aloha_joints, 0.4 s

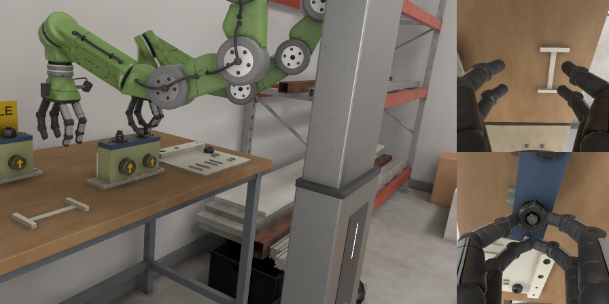R joints -29 22 20 74 115 153 130, 516 39 146, 0 0 -100, 97 25 1, 28, tips 19 -22 146, 18 22 146, -18 6 141, -18 -6 141. L joints 21 -5 59 61 115 154 95, 487 352 164, -1 0 -100, -100 -1 1, 70, tips 18 43 146, 18 -43 146, -18 -43 146, -18 43 147. Torso joints 832. Base. Camera -428 957 426, 54 -80 -25, -81 -58 9
[0.363, -0.089, 1.022, 1.071, 2.007, 2.682, 1.656, 0.55, 0.018, 0.043, 0.146, 0.018, -0.043, 0.146, -0.018, -0.043, 0.146, -0.018, 0.043, 0.147, -0.499, 0.378, 0.344, 1.289, 2.015, 2.673, 2.266, 0.22, 0.019, -0.022, 0.146, 0.018, 0.022, 0.146, -0.018, 0.006, 0.141, -0.018, -0.006, 0.141, 0.832, 0.000, 0.000, 0.000]

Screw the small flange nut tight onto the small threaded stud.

[0.363, -0.088, 1.021, 1.070, 2.008, 2.682, 1.657, 0.55, 0.018, 0.043, 0.146, 0.018, -0.043, 0.146, -0.018, -0.043, 0.146, -0.018, 0.044, 0.147, -0.506, 0.389, 0.278, 1.365, 1.940, 2.762, 2.751, 0.10, 0.019, -0.006, 0.140, 0.017, -0.002, 0.137, -0.018, -0.001, 0.138, -0.018, 0.002, 0.138, 0.832, 0.000, 0.000, 0.000]
